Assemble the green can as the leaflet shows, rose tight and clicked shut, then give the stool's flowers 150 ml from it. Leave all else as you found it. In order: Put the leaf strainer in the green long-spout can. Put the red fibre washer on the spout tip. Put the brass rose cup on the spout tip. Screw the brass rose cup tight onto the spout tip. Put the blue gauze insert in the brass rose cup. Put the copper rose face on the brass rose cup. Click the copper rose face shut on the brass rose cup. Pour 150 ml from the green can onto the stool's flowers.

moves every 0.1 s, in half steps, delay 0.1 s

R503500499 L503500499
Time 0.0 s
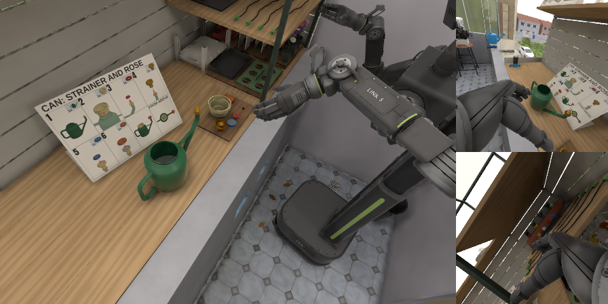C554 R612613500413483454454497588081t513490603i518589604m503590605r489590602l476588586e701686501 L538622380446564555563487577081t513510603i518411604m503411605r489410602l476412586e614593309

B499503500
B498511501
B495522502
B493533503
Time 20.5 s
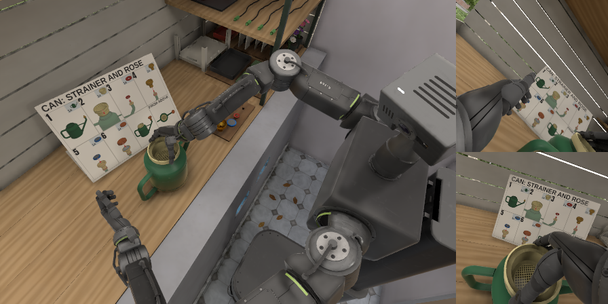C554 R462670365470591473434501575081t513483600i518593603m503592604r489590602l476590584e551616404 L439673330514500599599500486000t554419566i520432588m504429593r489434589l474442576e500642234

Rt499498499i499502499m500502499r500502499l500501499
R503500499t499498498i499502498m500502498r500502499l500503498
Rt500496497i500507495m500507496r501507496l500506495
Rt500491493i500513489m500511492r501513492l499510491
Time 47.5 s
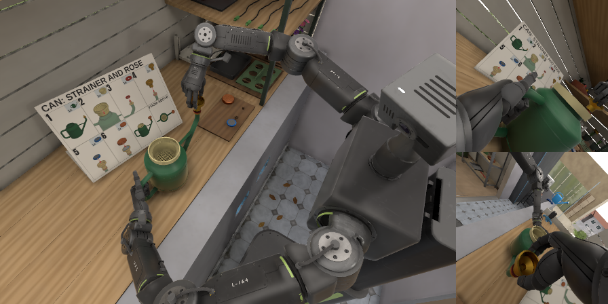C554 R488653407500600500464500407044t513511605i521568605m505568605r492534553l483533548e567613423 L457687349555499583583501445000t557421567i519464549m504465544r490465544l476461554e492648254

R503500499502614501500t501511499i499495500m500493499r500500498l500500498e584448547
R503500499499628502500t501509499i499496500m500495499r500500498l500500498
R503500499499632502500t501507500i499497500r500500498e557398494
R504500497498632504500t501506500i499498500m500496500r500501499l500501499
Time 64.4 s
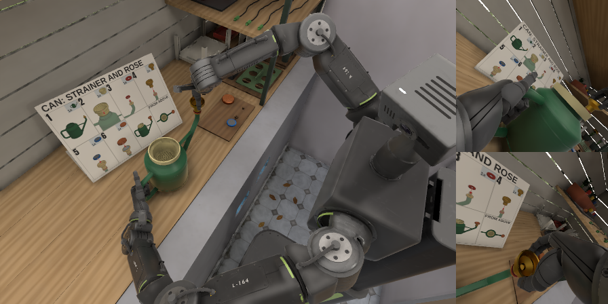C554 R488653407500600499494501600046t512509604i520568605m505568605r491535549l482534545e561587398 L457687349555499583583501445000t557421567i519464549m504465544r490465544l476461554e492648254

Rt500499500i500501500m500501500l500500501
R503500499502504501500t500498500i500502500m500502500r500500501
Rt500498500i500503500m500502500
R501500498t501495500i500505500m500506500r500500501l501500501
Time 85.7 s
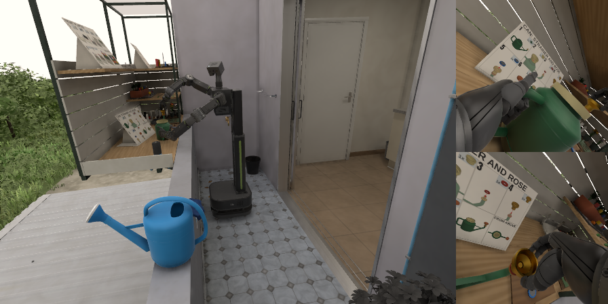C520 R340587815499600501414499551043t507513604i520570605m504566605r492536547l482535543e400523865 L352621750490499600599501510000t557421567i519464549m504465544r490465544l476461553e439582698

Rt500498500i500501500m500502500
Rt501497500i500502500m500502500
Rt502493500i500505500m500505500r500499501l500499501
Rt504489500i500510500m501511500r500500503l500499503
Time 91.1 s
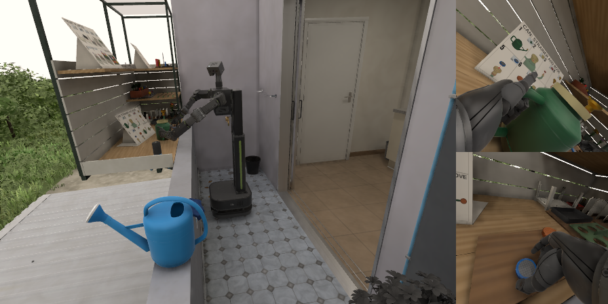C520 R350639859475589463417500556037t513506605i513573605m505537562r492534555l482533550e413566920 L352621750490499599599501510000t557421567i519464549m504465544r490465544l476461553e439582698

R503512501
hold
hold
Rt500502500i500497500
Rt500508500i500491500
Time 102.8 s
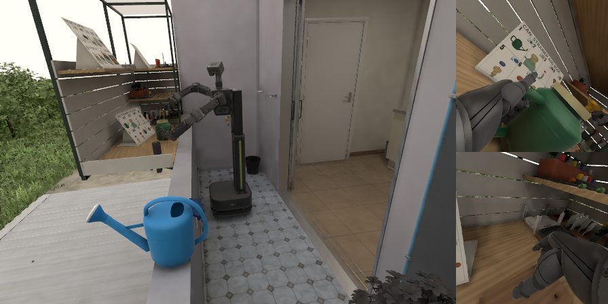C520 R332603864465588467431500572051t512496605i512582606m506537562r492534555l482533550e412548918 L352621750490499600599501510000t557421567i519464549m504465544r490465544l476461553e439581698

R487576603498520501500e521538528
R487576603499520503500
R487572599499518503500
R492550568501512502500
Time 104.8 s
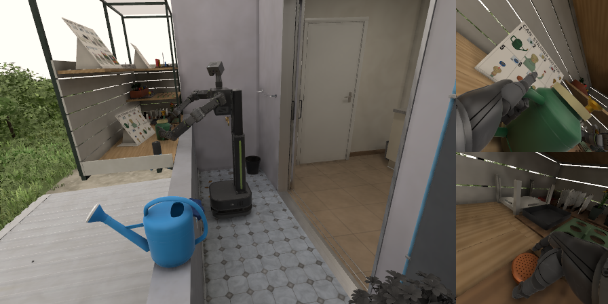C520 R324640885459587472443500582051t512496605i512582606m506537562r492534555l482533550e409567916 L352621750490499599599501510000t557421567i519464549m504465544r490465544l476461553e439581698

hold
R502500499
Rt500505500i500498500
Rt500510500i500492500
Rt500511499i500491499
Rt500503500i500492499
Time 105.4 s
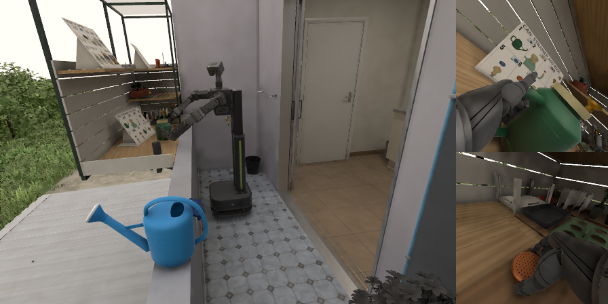C520 R324641885459587472443500582039t512505605i512575606m506537562r492534555l482533550e409567916 L352621750490499600599501510000t557421567i519464549m504465544r490465544l476461553e439581698

Rt500498500i500502500
Rt500504500i500499500
Rt501511500i501493500m500500498r500500498l501500498
Rt501511500m500500497
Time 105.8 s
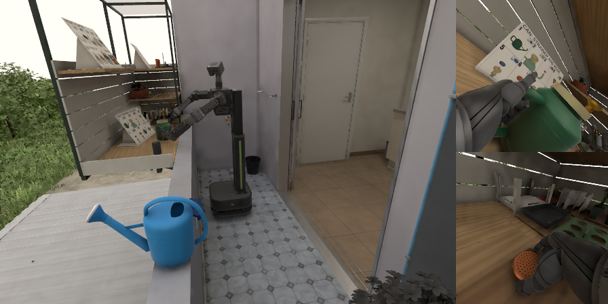C520 R324641885459587472443500582037t513506605i512574605m506537562r492534555l482533550e409567916 L352621750490499600599501510000t557421567i519464549m504465544r490465544l476461553e439581698

Rt500510500i501491500r500500497
Rm500500497l500500498
Rr500500498
Rm500500497r500500498l500500498
hold
Rm500500497r500500498l500501498
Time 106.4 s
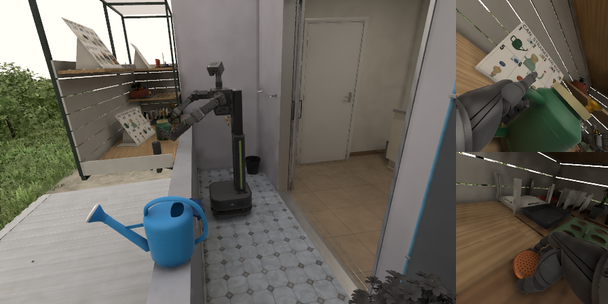C520 R324641885459587472443500582036t512507605i513574605m506537556r492534550l482533546e409567916 L352621750490499600599501510000t557421567i519464549m504465544r490465544l476461553e439581698

hold
Rt501509499m500500498r500500498l500501498
R503496501
R503486501
R504468494500498500500m500501499r500501499l500501499
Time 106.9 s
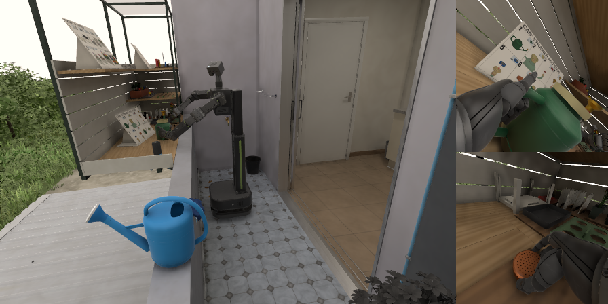C520 R324640885459587472443500582036t513507604i513574605m506537554r492534549l482534544e409566916 L352621750490499600599501510000t557421567i519464549m504465544r490465544l476461553e439581698

R507448482500496500500
R517432463500490500500e509466511 Le502496499
R527420441500484500500
R534414425500480500500r499501499
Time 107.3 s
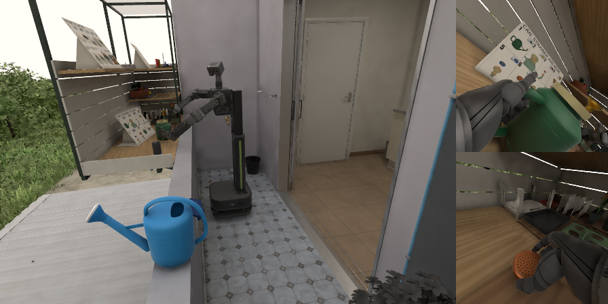C520 R326629880460587470439500579036t513507604i513574605m506538553r492534548l482535543e411561918 L352621750490499600599501510000t557421567i519464549m504465544r490465544l476461553e439582698

R537412417500478500500
R538412415500478500500
R538414415500478500500e500460496
R538412415500478500500e495458489
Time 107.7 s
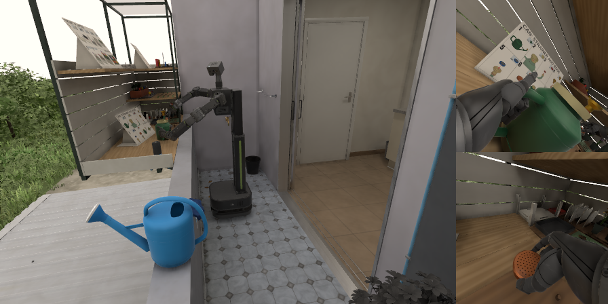C520 R333614865464587465430499571036t513507604i513574605m506538553r491535547l482535543e412556919 L352621750490499600600501510000t557421567i519464549m504465544r490465544l476461553e439582698

R538412415499478498500e495456487
R538412415499478498500e493458483
R538414415499478498500e492456482
R538414415500478500500
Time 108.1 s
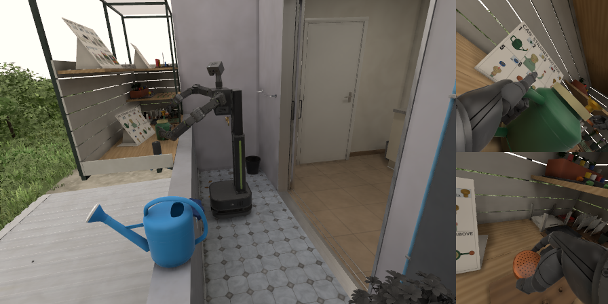C520 R339599851469587461421500562036t513507604i513574605m506538553r491535547l482535543e411548916 L352621750490499600600501510000t557421567i519464549m504465544r490465544l476461553e439582698

R538412415500478500500
R539412417500476500500
R537412417500476500500
R530428433500482500500e492460471
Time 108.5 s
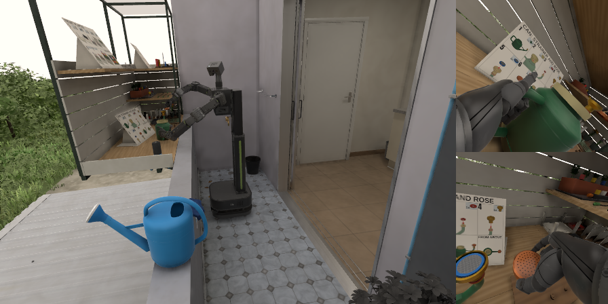C520 R345583836475587458414499550036t513507604i513574605m506538553r491535547l482535543e409541911 L352621750490499600600501510000t557421567i519464549m504465544r490465544l476461553e439582698

R519458457e496470480
R508484484497496499500
hold
hold
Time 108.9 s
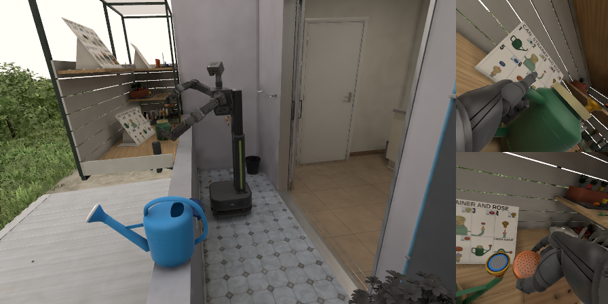C520 R348578830477587456411500546036t513507604i513574605m506538553r491535547l482535543e408537909 L352621750490499600600501510000t557421567i519464549m504465544r490465544l476461553e439582698

hold
R491508478
R481514454
R470520434
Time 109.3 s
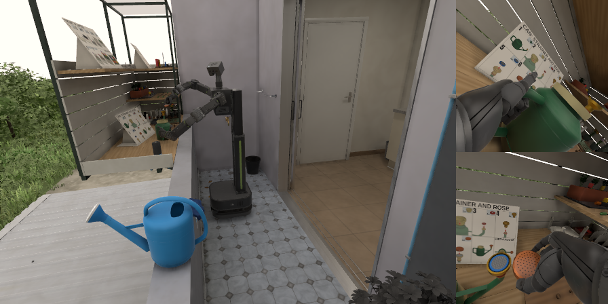C520 R346579827477587456411500546036t513507604i513574605m506538553r491535547l482535543e406537906 L352621750490499600599501510000t557421567i519464549m504465544r490465544l476461553e439582698

R469522431
R474518444
R482516458
R489514474
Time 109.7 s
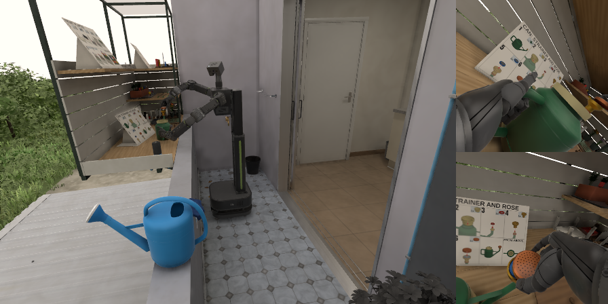C520 R341582817477587456411500546036t513507604i513574605m506538553r491535547l482535543e400538895 L352621750490499600599501510000t557421567i519464549m504465544r490465544l476461553e439582698

R495518487
R500522496e496504495
R502522499e498500496
R503516501e499500498
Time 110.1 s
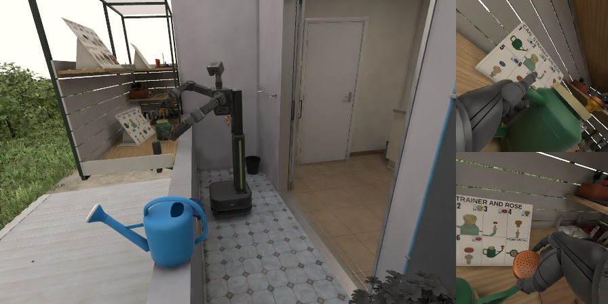C520 R340585815477587456411500546036t513507604i513574605m506538553r491535547l482535543e399539893 L352621750490499600599501510000t557421567i519464549m504465544r490465544l476461553e439582698

R501510502t501507500i500493500r500501500e498506501
R501506502t500502500i500498500e498504501
Rt500499500i500501500r500499500
Rt500499500i500501500r500499500
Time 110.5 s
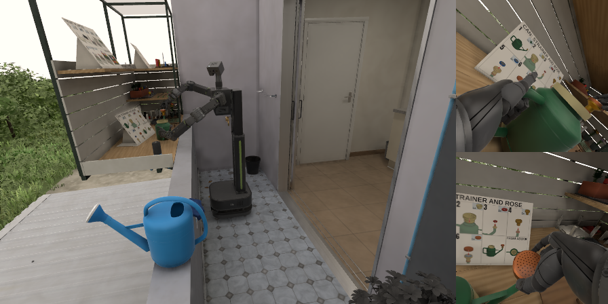C520 R340587815477587456411500546038t513506604i513575605m506538553r491536547l482535543e399539893 L352621750490499600599501510000t557421567i519464549m504465544r490465544l476461553e439582698

Rt500498500i500502500
Rt500498500i500502500
Rt500494500i500505500m500500501r500500501l500499501
Ri500504500m500499505l500500502
Ri500502500m500500505r500499505l500499503
Rm500500505r500499504l501498505
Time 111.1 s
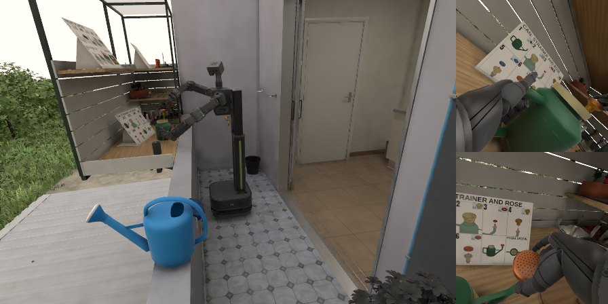C520 R340587815477587456411500546046t513500604i512580605m506537556r491535548l481535544e399539893 L352621750490499600600501510000t557421567i519464549m504465544r490465544l476461553e439582698

R503496501m500500505
R503478501r500500502l500500502
R501460502502498499500t499501500r500500504l500500502
R497458503505488502500t500506501i501495501r500500502
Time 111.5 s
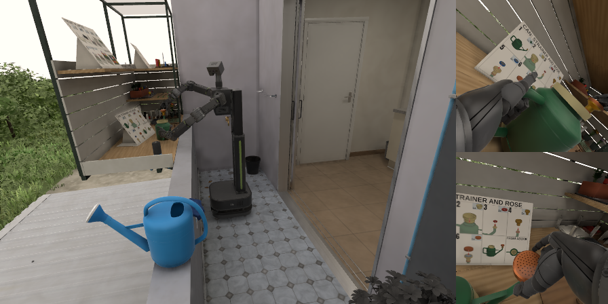C520 R340585815477587456411500546047t513499604i512580605m506537561r491534553l482533548e399538894 L352621750490499600600501510000t557421567i519464549m504465544r490465544l476461553e439582698

R493470505510478502500t500503500i500498500r500500502
R494484507514468503500t500503500i500498500
R494492507516464502500t500506500i500495500m500500498r500500499l501500499
R495494504519462503500t500501500i500498500m500500501r500500501l501500500
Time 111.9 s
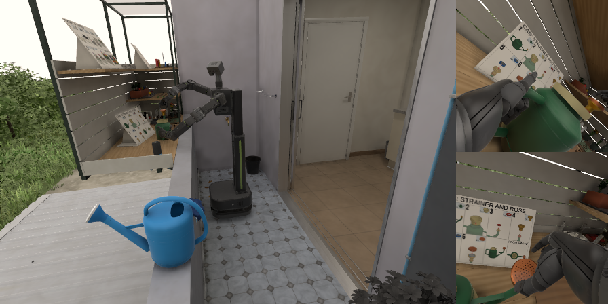C520 R339580816482589459406497534041t513503605i513577606m506537562r491534555l482533550e400537896 L352621750490499600600501510000t557421567i519464549m504465544r490465544l476461553e439582698

R493494505519462503500t500504500i500497500m499500500r500501500e508492508
R493494505519460503500t500500499i500500499m500500502r500500501l500500501
R494496507518460501500t500501500i500499500
R494498507518460501500t500507500i500493500m500500498r500500498l500500498
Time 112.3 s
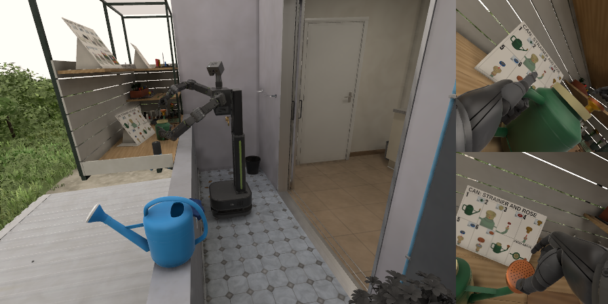C520 R338579817490593466401493510036t513507604i513573605m505537562r492534555l482533550e402536897 L352621750490499600600501510000t557421567i519464549m504465544r490465544l476461553e439582698

R493498505519460503500t500501500i500499500m499500500r501500500l500499500
R495498504517462504500t500505500i500495500m500500499r500500499l500500499
R495498504517462504500t500501500i500499500m500500501r500500501l500500501
R495498504518462501500t500504500i500496500
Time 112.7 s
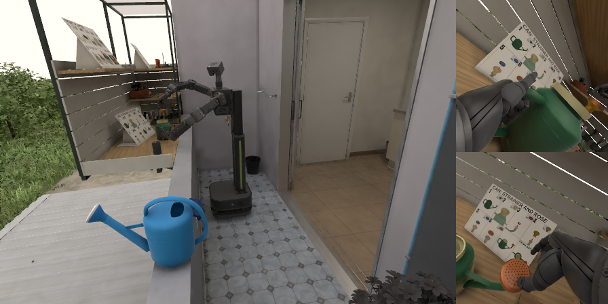C520 R337579818496597475401492486030t513510604i513569605m505537562r492534555l482533549e401537898 L352621750490499600600501510000t557421567i519464549m504465544r490465544l476461553e439582698

R493496505518460501500t500501500i500498500
R493496505519460503500t500502500i500497500
R496498506519460503500t500507499i500493499m500500498r500500498l500500498
R496498506519460503500t500501500i500499500m500500501r500500501l501500500e494502490
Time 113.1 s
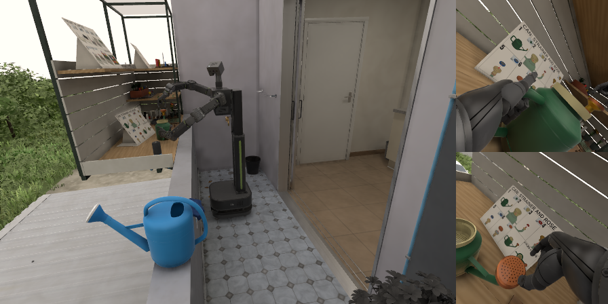C520 R336578819499599485408494462026t513513604i513566605m505537562r492534555l482533550e401538897 L352621750490499600600501510000t557421567i519464549m504465544r490465544l476461553e439582698

R496498506519460503500t500506499i500494499m500500499r500500499l500500499
R493496505519460503500t500500501i500500501m500500501r500500501l500500501
R495498504516464502500t500503500i500496500
R497500503512474502500t500499500i500501500
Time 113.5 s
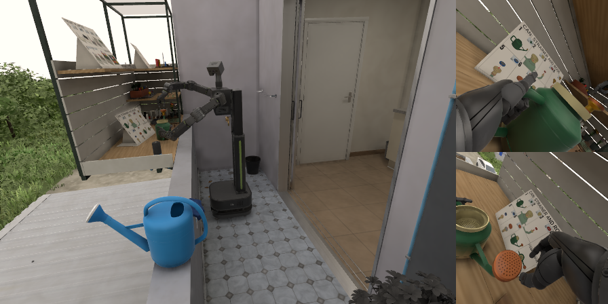C520 R335578820500600496420498440020t513517604i513562605m505537562r492534555l482533549e399539894 L352621750490499600599501510000t557421567i519464549m504465544r490465544l476461553e439582698

Rt500499500
hold
hold
hold
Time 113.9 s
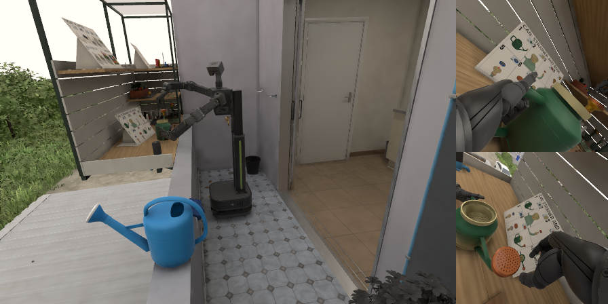C520 R335578820500600500425500434021t513516604i513562605m505537562r492534555l482533550e399540894 L352621750490499600600501510000t557421567i519464549m504465544r490465544l476461553e439582698

R514508487t500503500i500498500
R526516474t500509499i500492499m500500499r500500499l500500499
R533524469t500503500i500498500m500499500r499500500l501500500
R528526473t500498500i500502500m500500501r500500501
R517526484m500500501r500500501l500500501
